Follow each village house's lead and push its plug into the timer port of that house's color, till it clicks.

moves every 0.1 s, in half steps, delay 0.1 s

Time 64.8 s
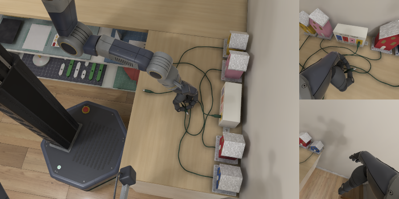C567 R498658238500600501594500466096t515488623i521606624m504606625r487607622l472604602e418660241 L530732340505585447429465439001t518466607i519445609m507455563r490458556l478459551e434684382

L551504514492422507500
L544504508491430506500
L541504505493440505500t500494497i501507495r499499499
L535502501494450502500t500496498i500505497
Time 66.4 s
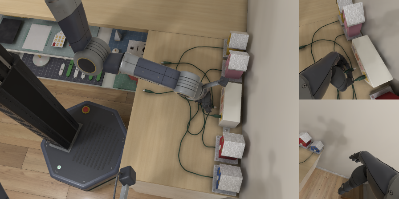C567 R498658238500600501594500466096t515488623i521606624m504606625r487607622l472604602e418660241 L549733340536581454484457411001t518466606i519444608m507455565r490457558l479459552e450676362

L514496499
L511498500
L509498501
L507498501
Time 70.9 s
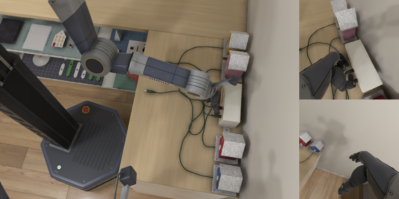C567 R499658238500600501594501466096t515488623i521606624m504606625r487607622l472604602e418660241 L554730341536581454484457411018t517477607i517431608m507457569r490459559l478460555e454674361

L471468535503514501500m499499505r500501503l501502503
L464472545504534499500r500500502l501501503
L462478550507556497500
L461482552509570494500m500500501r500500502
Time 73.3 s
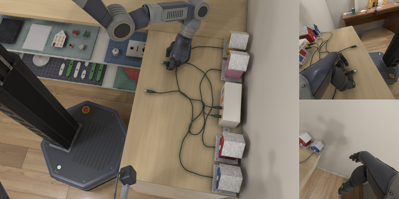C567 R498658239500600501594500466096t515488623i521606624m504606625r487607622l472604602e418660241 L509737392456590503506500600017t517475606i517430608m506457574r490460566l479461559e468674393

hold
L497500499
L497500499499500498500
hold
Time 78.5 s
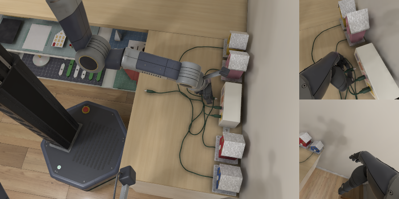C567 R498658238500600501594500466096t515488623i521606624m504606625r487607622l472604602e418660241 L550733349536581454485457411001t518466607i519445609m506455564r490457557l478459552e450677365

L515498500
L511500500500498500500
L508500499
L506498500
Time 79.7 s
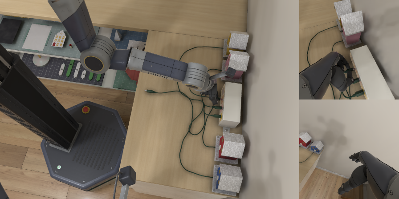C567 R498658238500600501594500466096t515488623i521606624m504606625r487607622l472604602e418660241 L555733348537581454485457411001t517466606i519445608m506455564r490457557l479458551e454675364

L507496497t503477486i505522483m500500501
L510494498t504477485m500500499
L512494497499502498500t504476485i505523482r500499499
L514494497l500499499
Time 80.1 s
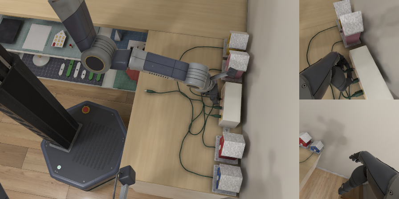C567 R498658239500600501594500466096t515488623i521606624m504606625r487607622l472604602e418660241 L555733348537581454485457411000t517465606i519445609m506455563r489457557l479459552e455675363

L516494496i506524481
L517494495
L519494494497500499500
L517494495485500500500
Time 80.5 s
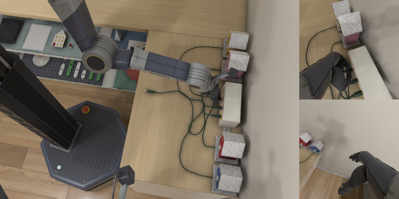C567 R498658239500600501594500466096t515488623i521606624m504606625r487607622l472604602e418660241 L556733348536581454485457411000t515465606i518445609m506455563r490457556l478458551e457674363

L517496495471500503500
L516496496465500505500
L514494497469500504500
L510496498493500499500
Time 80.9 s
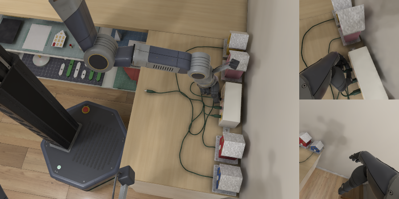C567 R498658239500600501594500466096t515488623i521606624m504606625r487607622l472604602e418660241 L557733347534571438487438423000t515465606i519445609m506455563r490457556l478458551e457674364

L502496499519500494500
L496496500531500492500
L494498500531500492500
L496498501520500496500
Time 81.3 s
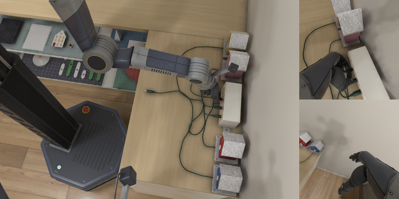C567 R499658238500600501594501466096t515488623i521606624m504606625r487607622l472604602e418660241 L556733348538580453484456412000t517465606i519445609m506455563r490457556l478458551e455675364

Lt503478485i505522483
Lt502482489i504518487m500499499r500500499l500500499
Lt502486492i503515490m500499498r500499498
Lt501489494i502512492m500499499
hold
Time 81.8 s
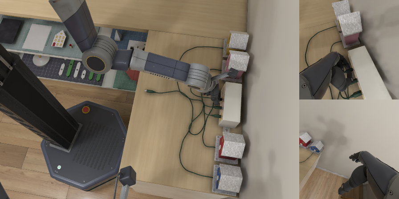C567 R498658238500600501594500466096t515488623i521606624m504606625r487607622l472604602e418660241 L556733348537581455485457411000t517465607i519445609m506455561r490456555l478458550e455675363

L500498500m500500501r500500501l500500501
L506496498t501486492i501515490
L510494498496502500500t502484490i501517488
L514494497486502501500t503481488i502519486
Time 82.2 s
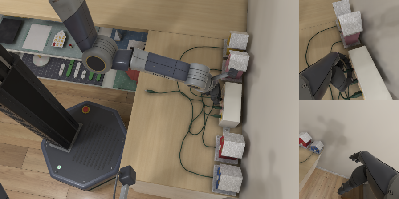C567 R498658239500600501594500466096t515488623i521606624m504606625r487607622l472604602e418660241 L556733348537581454485457411001t516465606i520445609m506454562r490456556l477458551e456674363

L514496497475500503500t504479487i504521484
L514496497469500504500t505478485i505522482
L512496497467500503500t506477484i506523481
L512496497468500502500
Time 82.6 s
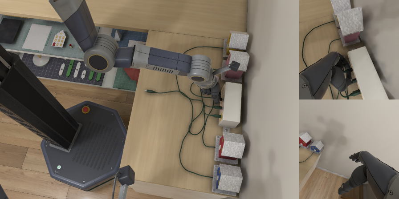C567 R498658239500600501594500466096t515488623i521606624m504606625r487607622l472604602e418660241 L557733347534573440487441421000t514465606i519445609m506454562r490456556l477458551e458674364

L512494497481500501500
L512494497501500497500
L511494496519500494500
L511494496527500493500
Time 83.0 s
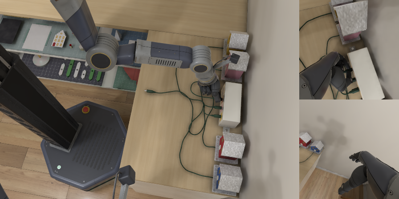C567 R498658239500600501594500466096t515488623i521606624m504606625r487607622l472604602e418660241 L557733347534570438487438423000t515464606i518445609m506454562r490456556l477458551e458674364

L511494496529500493500
L511494496529500493500
L512494497523502493500
hold
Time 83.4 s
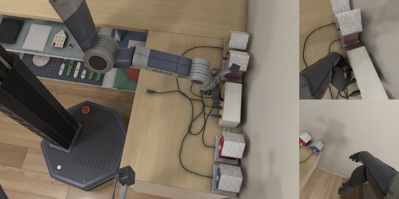C567 R498658238500600501594500466096t515488623i521606624m504606625r487607622l472604602e418660241 L557733347536581453485456412000t515464606i518445609m506454562r490456556l477458551e457674363

L512494497
L512494497499500498500
hold
L514494497
hold
L513494499
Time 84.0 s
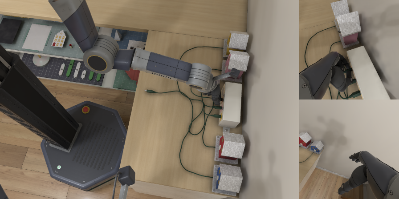C567 R498658238500600501594500466096t515488623i521606624m504606625r487607622l472604602e418660241 L557733347537581454485457411000t515464606i518445609m506454562r490456556l477458551e457674363

L504498500
L497498503
L493500505
Lt504478485l501500500
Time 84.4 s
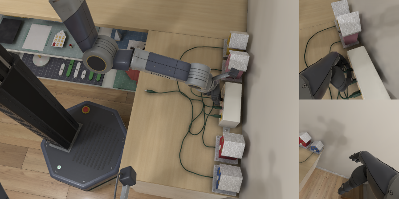C567 R499658238500600501594501466096t515488623i521606624m504606625r487607622l472604602e418660241 L557733347537580454484457411000t516465606i518445609m506454562r490456556l477458551e456675363

L493500503t503480487i505521483
Lt502484491i504518487m500500499r500500499l501500499
Lt502487492i504515489l500500499
Lt502485491i504517488
L497500503t501490495i502511493
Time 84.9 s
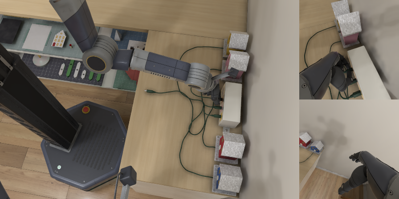C567 R499658238500600501594500466096t515488623i521606624m504606625r487607622l472604602e418660241 L557733348537580454484456411000t516465606i519445609m506454561r490456555l478458550e456675363

L501498502t500498499i500502499m500500501l500500501
L503498501t500501500i500499500r500500501
Lt499502500i497498499
L501498502t500504500i499497500
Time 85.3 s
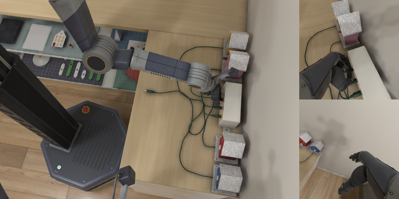C567 R498658238500600501594500466096t515488623i521606624m504606625r487607622l472604602e418660241 L557733348537581454484457411002t516466607i519444610m506454562r490456556l477458551e456674363

L499494503t500506500i499492499m500501502r500501501l501500501
L493488505t500511501i498487499m500502506r500501502l501501502
L486478508t500507501i498490499m500502507r500502503l501502505
L478470511500502500500t501503500m500501507r500502507l501503505
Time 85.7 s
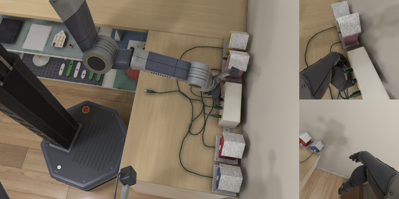C567 R499658238500600501594501466096t515488623i521606624m504606625r487607622l472604602e418660241 L556731348537581454484457411015t516475607i518433609m506456566r490457557l478458552e455675364

L466468512502510499500m500500506r500501504l501502505
L455470516504524499500i500500499r500500504l500500503
L447474517506546498500m500500503r500500502l500500502
L442480517507566497500r500500502l500500502
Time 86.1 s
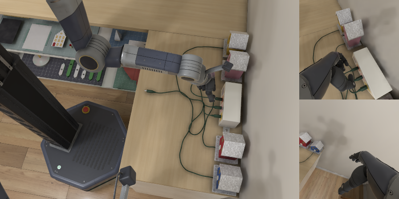C567 R498658238500600501594500466096t515488623i521606624m504606625r487607622l472604602e418660241 L548725351531581451472459413017t517476607i517431608m506457573r490459563l478460558e445680370

L441484515509578494500r500500502
L441488513508582493500
L439492514508584493500r500501501
L439496514507584491500r500501501
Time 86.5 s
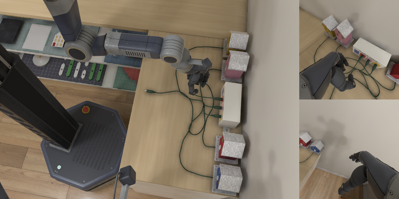C567 R498658239500600501594500466096t515488623i521606624m504606625r487607622l472604602e418660241 L534722354503584446426466442017t517476607i517431607m506457574r490459565l478461559e434684383

L440500511504584488500
L439502509502584488500
L437504510502584488500
L438508507499584487500
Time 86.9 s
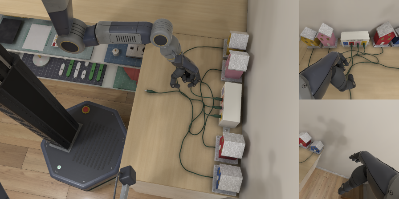C567 R498658239500600501594500466096t515488623i521606624m504606625r487607622l472604602e418660241 L519722356478587455403475498017t517476607i517431607m506457574r490460566l478461559e428684389

L440510507497584488500
L439514509496586489500
L441518509494586490500
L444524505492584490500
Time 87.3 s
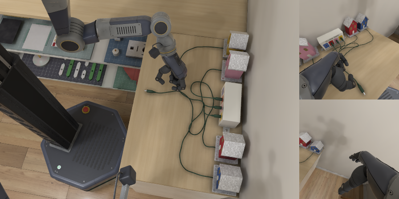C567 R498658239500600501594500466096t515488623i521606624m504606625r487607622l472604602e418660241 L505725358462589473420484558017t517476607i517431607m506457574r490460566l478461559e429684387

L450528505491584493500
L458530504490584496500
L468530502490580496500e556492469
L479528502490574496500
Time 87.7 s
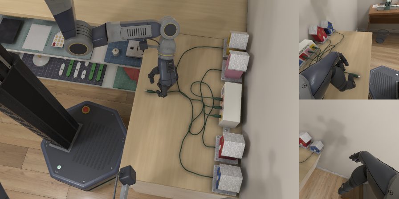C567 R498658239500600501594500466096t515488623i521606624m504606625r487607622l472604602e418660241 L495732360456589493471493595017t517476607i517431607m506457574r490460566l478461559e439683382

L487524499490562497500
L492518501494546500500
L496512501497530499500
L499506503497518499500
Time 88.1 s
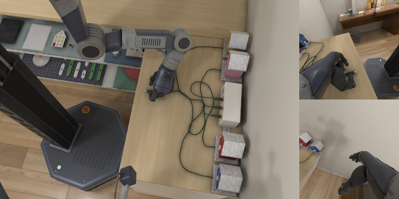C567 R498658238500600501594500466096t515488623i521606624m504606625r487607622l472604602e418660241 L492736360456590506513499599017t517476607i517431607m506457574r490460566l478461559e447682380

L498502501
L498500501
hold
hold
